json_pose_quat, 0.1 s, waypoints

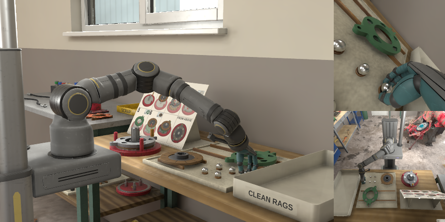R 527 -298 22, 0 0 -100, 100 -5 0, 16, tips 13 25 104, 20 55 105, 5 54 105. Base. Camera -529 -1175 460, 63 76 -17, 77 -64 0
{"arm": {"position": [0.527, -0.298, 0.022], "rotation": [0.000, -0.724, -0.690, 0.001], "gripper": 0.016, "thumb": [0.013, 0.025, 0.104], "index": [0.020, 0.055, 0.105], "middle": [0.005, 0.054, 0.105]}, "base": [0.000, 0.000, 0.000]}

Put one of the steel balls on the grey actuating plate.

{"arm": {"position": [0.527, -0.293, 0.045], "rotation": [-0.002, -0.722, -0.692, -0.003], "gripper": 0.014, "thumb": [0.012, 0.027, 0.104], "index": [0.020, 0.054, 0.105]}, "base": [0.000, 0.000, 0.001]}
